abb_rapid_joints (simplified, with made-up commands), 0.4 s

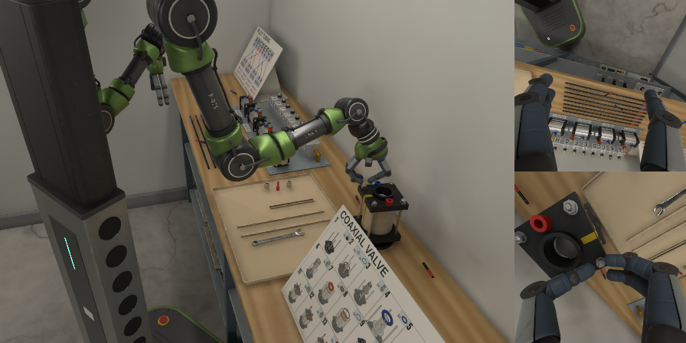R joints 27 10 97 -23 -74 -145, 505 -488 1048, -1 0 -100, -45 89 1, 13, tips 0 -15 129, 12 14 130, -12 15 131. L joints 7 -6 130 -34 -99 -135, 414 320 1136, 0 0 -100, 42 91 0, 126, tips 0 75 145, 12 -74 147, -12 -74 147. Torso joints 830. Base. Camera -518 -900 1780, 65 52 -55, 63 -78 1
T_ROB_R: MoveAbsJ [27.5,10.3,96.6,-22.8,-74.1,-144.7], v10, fine, tool0;
T_ROB_R: g_MoveTo 12.7;
T_ROB_R: Set_thumb [0.0,-15.4,129.1];
T_ROB_R: Set_index [11.5,13.9,130.4];
T_ROB_R: Set_middle [-11.5,14.8,130.7];
T_ROB_L: MoveAbsJ [6.7,-5.6,130.5,-33.6,-99.1,-134.9], v10, fine, tool0;
T_ROB_L: g_MoveTo 126.1;
T_ROB_L: Set_thumb [0.0,75.2,145.4];
T_ROB_L: Set_index [11.5,-74.1,146.5];
T_ROB_L: Set_middle [-11.5,-74.1,146.5];
Set_torso [829.6];
Set_base [0.0,0.0,0.0];

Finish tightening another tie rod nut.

T_ROB_R: MoveAbsJ [25.4,11.8,91.9,-32.1,-79.7,-126.1], v100, fine, tool0;
T_ROB_R: g_MoveTo 12.5;
T_ROB_R: Set_thumb [0.0,-14.7,129.1];
T_ROB_R: Set_index [11.5,13.5,130.0];
T_ROB_R: Set_middle [-11.5,14.9,130.6];
T_ROB_L: MoveAbsJ [6.7,-5.6,130.6,-33.6,-99.2,-134.9], v10, fine, tool0;
Set_base [-0.1,-0.1,0.0];
